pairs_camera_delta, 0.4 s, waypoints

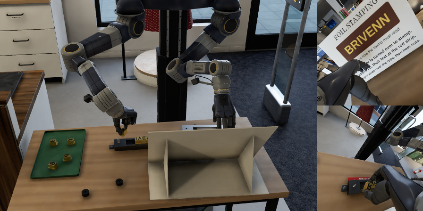R -141 96 1386, 0 84 54, 46 -48 75, 11, tips 16 29 124, 15 63 125, 7 45 63, -10 42 56, -22 42 51. L 234 90 1375, 0 84 54, -8 -54 84, 96, tips 15 12 123, 21 -106 124, 4 -106 125, -13 -107 122, -28 -104 102. Base. Camera 927, -1 -84 -54

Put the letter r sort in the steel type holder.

R: position x=+28 y=+12 z=+31 rotation rx=-0.1 ry=-25.0 rz=-15.6 grip=-11 thumb thumb_x=+1 thumb_y=+13 thumb_z=-4 index index_x=+2 index_y=-13 index_z=-4 middle middle_x=+0 middle_y=+0 middle_z=+0 ring ring_x=+0 ring_y=+0 ring_z=+0 little little_x=+1 little_y=+0 little_z=+0 | L: position x=+0 y=+0 z=+0
